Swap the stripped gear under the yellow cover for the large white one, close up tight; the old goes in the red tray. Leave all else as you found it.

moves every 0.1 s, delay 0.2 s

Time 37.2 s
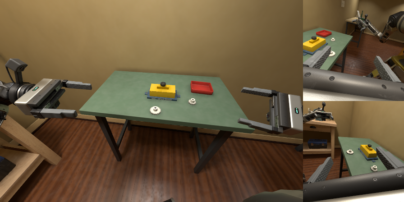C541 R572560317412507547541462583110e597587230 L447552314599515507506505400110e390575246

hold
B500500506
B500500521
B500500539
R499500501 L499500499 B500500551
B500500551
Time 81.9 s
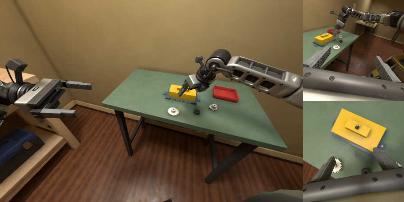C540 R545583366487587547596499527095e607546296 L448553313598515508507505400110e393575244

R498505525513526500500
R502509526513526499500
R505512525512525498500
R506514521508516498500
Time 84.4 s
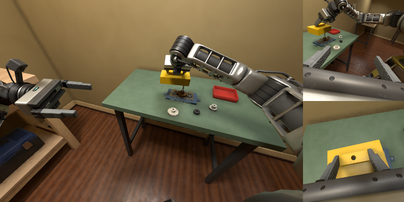C540 R525565383510570571599500486069e580547314 L448553314598515508507505400110e393575244

R452526494500490500500
R455531495500490500500
R459535495500490500500
R468538496500492501500
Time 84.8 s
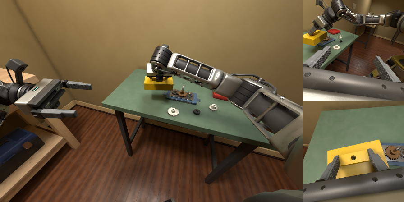C540 R501576380499570571600499502069e568552317 L449553313598516508507505400110e393575244

R477538497501494501500
R487530498500496500500
R495519499500498500500
R500509500500499500500
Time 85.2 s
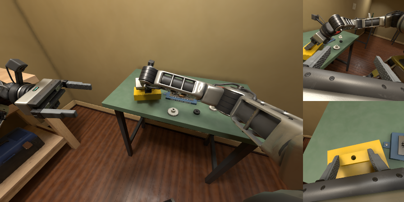C540 R491591379492570571599500511069e563559315 L449553314598516508507505400110e393575244

hold
hold
R500501500500500500526
hold
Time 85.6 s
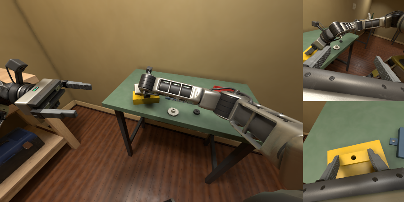C540 R490594379491570571599500513069e563560315 L448553313598515508507505400110e393575244

R500500500
hold
R500498500
R501489497
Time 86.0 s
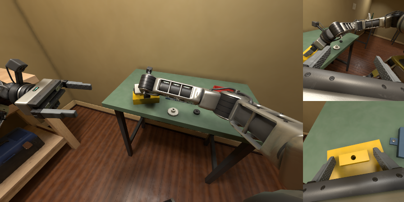C540 R490594379491570571599500513095e563560315 L448553313598515508507505400110e393575244

R501481494
R500485496
R500495499
hold
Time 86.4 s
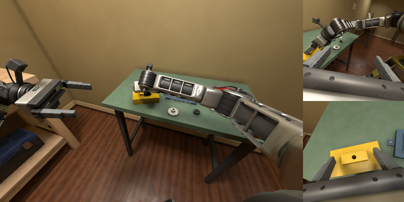C540 R490589377491570571599500513095e563558315 L448553313598515508507505400110e393575244

hold
R510495498500501500460
R522491496500502500460
R537491495500504500460
R546494495500505500500e539493491
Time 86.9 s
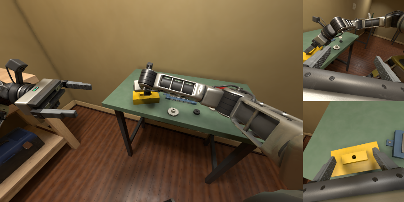C540 R495587376492570571599500511055e567558315 L448553313598515508507505400110e393575244

R552497495500506500500
R553499496500506500500
R553502497500506500500
R553505500500506500500
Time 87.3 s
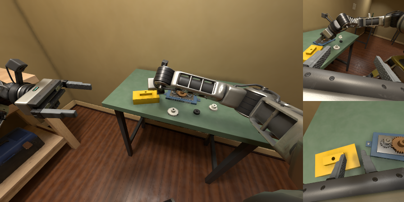C540 R513585375497570571600500504038e584555310 L448553313598515508507505400110e393575244

R552509504500506500500
R549512509500506500500
R538518517500505499500
R526522523500504499500
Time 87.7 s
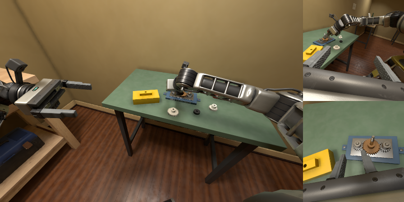C540 R536587376503570572600500496038e599553301 L448553313598515508507505400110e393575244

R513519521
R504514515
R500507508
hold
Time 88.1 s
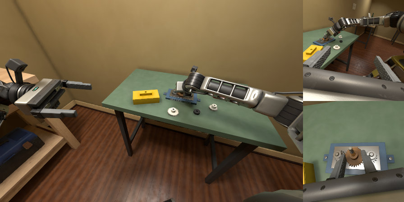C540 R545595384507570571600500491038e598555301 L449553313598515508507505400110e393575244

hold
hold
R500500500500500500462
hold
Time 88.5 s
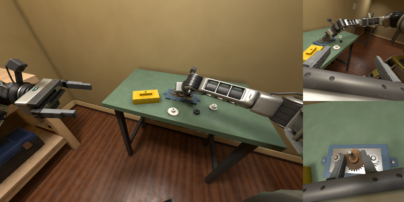C540 R545597385507570571600500491038e598555301 L448553313598515508507505400110e393575244

hold
hold
R500493500
R500481500
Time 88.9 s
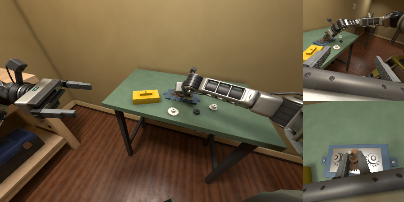C540 R545596385507570571600500491021e598555301 L448553313598515508507505400110e393575244

R500467500e503486503
R500455499e503482504
R507453500500501500500e504482502
R518461501500503500500
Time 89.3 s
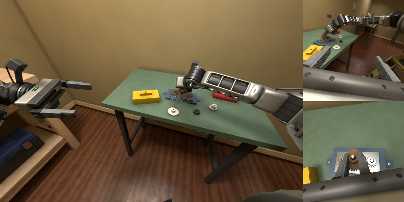C540 R545584385507570572600500491021e599550302 L448553313598515508507505400110e393575244

R534475503500504500500
R547488504500505500500
R555498504500506500500
R556504503500506500500
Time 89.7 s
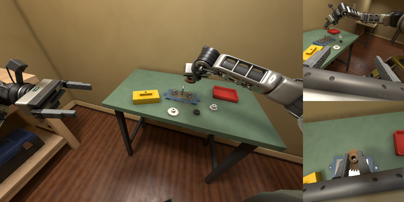C540 R562572389511570571599500485021e607545300 L452553318599515507506505400110e395575249

R556508503500506500500
R555511503501506500500
R555514503500506500500
R554517503500506500500
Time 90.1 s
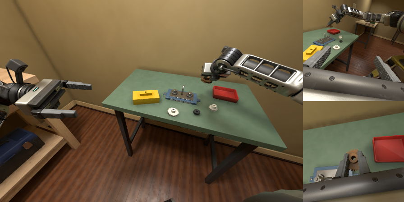C540 R582575388517570570597500477021e613542289 L448553313598515508507505400110e393575244

R552519504500506500500
R550523503500506500500
R543524502500505500500
R530523501500504500500
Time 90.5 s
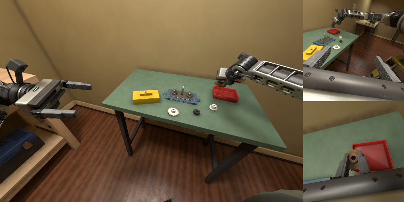C540 R605584390522570568595500469021e616541284 L448553313598515508507505400110e393575244

R516517501
R506508500
hold
hold
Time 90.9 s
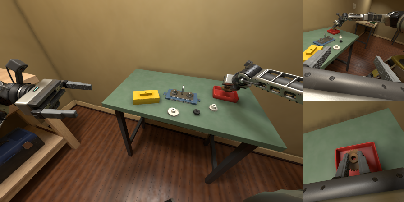C540 R613591390525570567594500465021e616542283 L448553313598515508507505400110e393575244

hold
R500514501
R500526501
R499526500
R499516499
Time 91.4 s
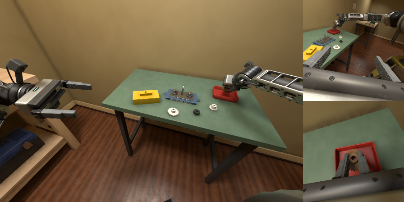C540 R614595390525570567594500465021e616544284 L448553313598515508507505400110e393575244

R500507500
R500503500
hold
hold
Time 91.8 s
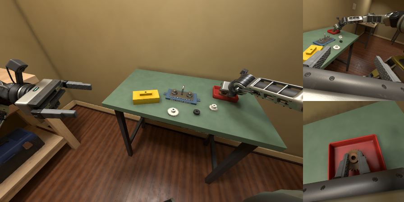C540 R614600390525570567594500465021e615545285 L448553313598515508507505400110e393575244

R500501500500500500529
hold
hold
hold
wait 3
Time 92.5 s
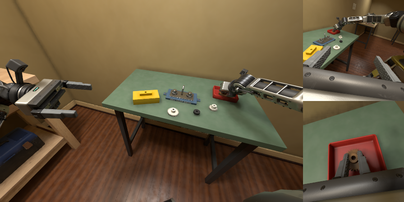C540 R618600392526570567593500464050e618545287 L452553318599515507506505400110e395575249

hold
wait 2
R498490496500500500505
R493482490500499500500
R482479484500497500500
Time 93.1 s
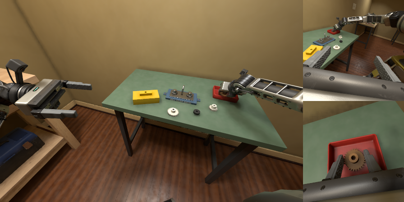C540 R613600389525570567594500465050e616545284 L449553314598515508507505400110e393575244

R469483479500494500500
R460487477500492500500
R455490476500492500500
R453492476500491500500
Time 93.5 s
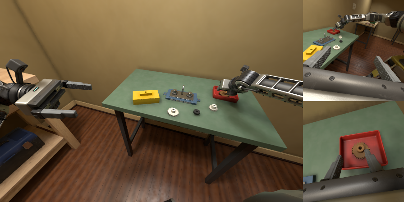C540 R601592381520569569596500473055e619539278 L448553313598515508507505400110e393575244

R453493476500490500500
R453495477500489500500
R452496477500489500500
R451497477499489500500
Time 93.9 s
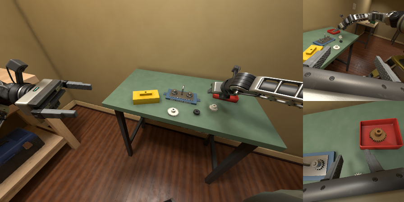C540 R579588369508569572599500489055e621537276 L449553313598515508507505400110e393575244

R452498477499490500500
R452499478500490501500e495506510
R451500478500489501500e493506513
R451500478500490500500e491511516
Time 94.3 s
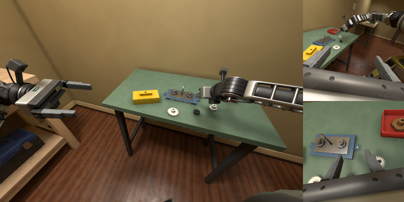C540 R558588359497569572600500504055e619539279 L449553313598515508507505400110e393575244

R451502478500490500500e487519518
R452504480500491500500e483521521
R455507482499492500500e481521522
R464509488500494500500e482518519
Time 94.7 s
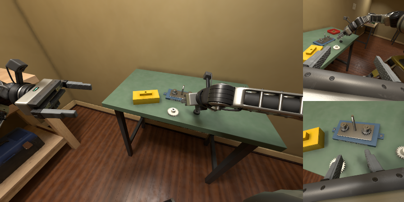C540 R540588351488569571599500517055e614546287 L449553313598515508507505400110e393575244

R475512494500496500500
R487508498
hold
hold
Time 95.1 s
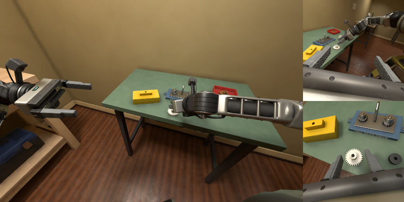C540 R528592347484570570597500523055e607552293 L449553314598515508507505400110e393575244

hold
hold
R499511505500499500491
R498521510
R497523510500500500500
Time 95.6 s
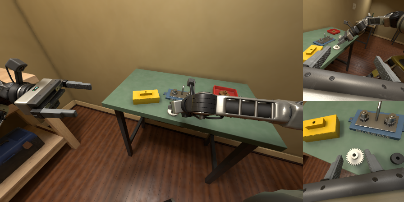C540 R528593348483570570597500523046e607553293 L448553313598515508507505400110e393575244

R498518508
R499510504
hold
hold
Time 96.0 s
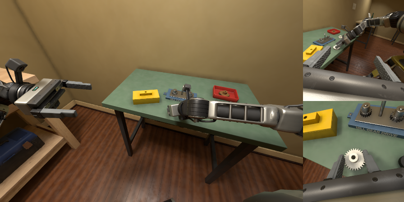C540 R527601352484570570597500523046e605556293 L449553313598515508507505400110e393575244

hold
R500499500500500500460
R500499501500500500460
R500500501500500500465
hold
